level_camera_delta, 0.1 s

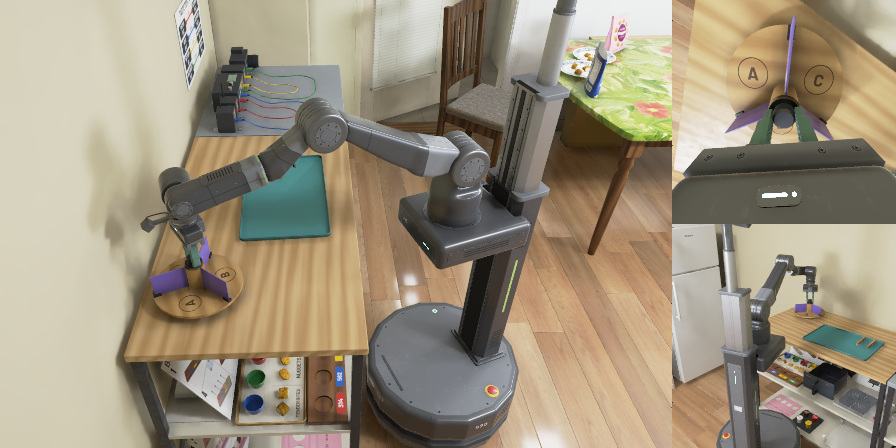R -375 963 1055, 1 100 0, -58 1 82, 31. Base. Camera 1089, 0 63 78, 100 0 0

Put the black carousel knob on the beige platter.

R500501500500500500511 B500500500
